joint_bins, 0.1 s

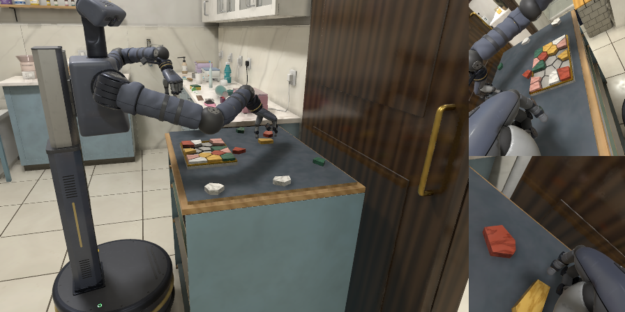R joints 70 24 -65 73 37 -76 53, 707 -145 891, 2 0 -100, 99 -14 2, 48, tips 15 3 124, 15 90 125, 6 43 74, -10 40 66, -21 39 59. L joints 115 71 -101 132 116 -59 -19, 360 165 1024, 0 0 -100, -22 97 0, 40, tips 15 -9 125, 15 -85 126, 7 -44 74, -10 -41 66, -21 -39 60. Torso joints 640. Base. Camera -26 -1372 1334, 40 84 -36, 91 -42 1

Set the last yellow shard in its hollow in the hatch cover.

125 128 127 128 126 131 129 115 128 133 128 128 124 128 128 128 128 128 128 128 128 128 128 128 128 128 128 128 128 128 106 128 128 128 128 128 128 128 128 128 128 128 128 128 128 128 128 128 128 128
